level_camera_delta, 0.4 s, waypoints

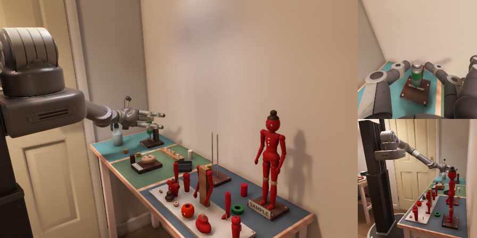R -189 389 1392, 62 26 74, 76 2 -65, 35, tips 0 -30 175, 30 121 160, 0 28 178, -30 121 160. Base. Camera 1243, -1 28 96, 100 5 0

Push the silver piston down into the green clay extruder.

R500495499499500500501t500500500i500503497m500501500r500504497 B500500500
